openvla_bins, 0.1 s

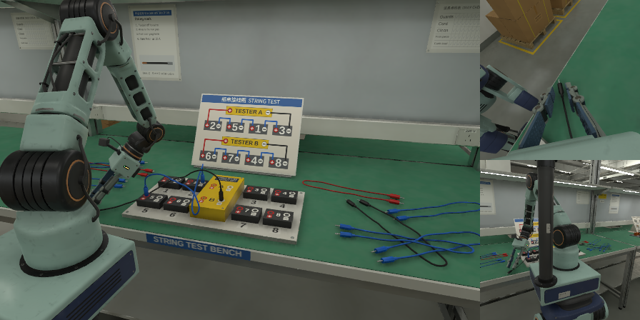R -448 124 944, -63 78 -2, -45 -34 83, 28. Base. Camera 1357, -1 -93 -37

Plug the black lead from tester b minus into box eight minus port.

126 133 129 128 128 128 52 128 128 128
